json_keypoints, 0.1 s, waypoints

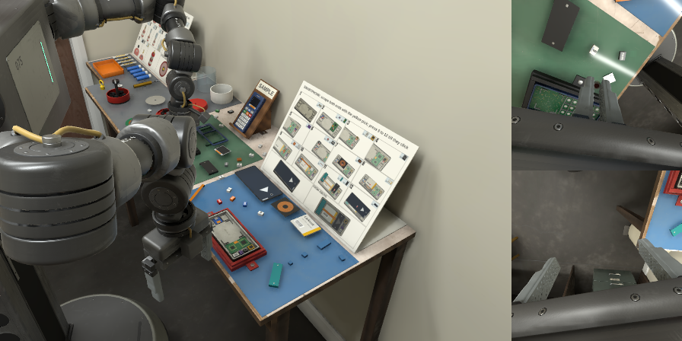R 400 -329 179, 0 0 -100, 73 68 0, 110. L 385 234 76, -10 -8 -99, -75 -65 13, 9. Base. Camera 457 -862 797, 11 80 -60, 99 -14 0
{"right": {"points": [400.0, -329.6, 299.0, 352.5, -373.8, 178.9, 447.2, -284.8, 179.1]}, "left": {"points": [396.9, 243.9, 195.0, 374.3, 224.7, 77.8, 396.4, 243.7, 74.1]}, "base": [0.0, 0.0, 0.000]}

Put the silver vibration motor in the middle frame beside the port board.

{"right": {"points": [400.5, -330.0, 298.7, 353.2, -374.2, 178.6, 447.1, -284.4, 178.8]}, "left": {"points": [401.6, 183.0, 194.5, 377.4, 164.9, 77.6, 399.1, 181.4, 73.8]}, "base": [-0.1, 0.0, 0.001]}
